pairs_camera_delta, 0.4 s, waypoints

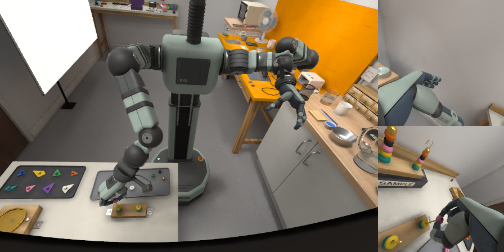R -243 248 582, -8 72 69, -86 29 -41, 5, tips 15 26 90, 16 50 91, 6 38 53, -8 36 48. L 298 -30 558, -61 78 -15, -77 -53 36, 81, tips 13 10 103, 18 -89 104, 3 -89 105, -11 -90 102. Base. Camera 682, 9 -73 -68

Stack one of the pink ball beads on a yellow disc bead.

R: position x=-2 y=+15 z=+13 grip=-5 thumb thumb_x=+1 thumb_y=+6 thumb_z=-2 index index_x=+1 index_y=-6 index_z=-2 middle middle_x=+0 middle_y=+0 middle_z=+0 ring ring_x=+0 ring_y=-1 ring_z=+1 | L: position x=+0 y=+0 z=+0 rotation rx=+0.1 ry=+0.0 rz=+0.0 | base forward=+0 left=+0 turn_left=+0.0
